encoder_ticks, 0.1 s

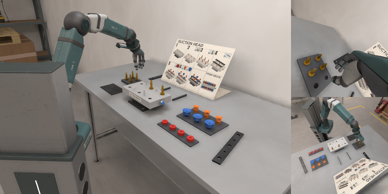R joints 29 22 88 33 0, 612 -285 125, -1 0 -100, 88 -48 0, 24, tips 15 28 124, 24 66 125, 7 66 125. Torso joints 480. Base. Camera -639 -385 511, 90 4 -43, 4 -100 -1
2375,2301,3053,2419,2045,24,15,28,124,24,66,125,7,66,125,480,0,0,2048

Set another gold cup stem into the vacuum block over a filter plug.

2342,2364,2994,2411,2052,24,16,27,125,24,66,125,7,67,125,480,0,0,2048
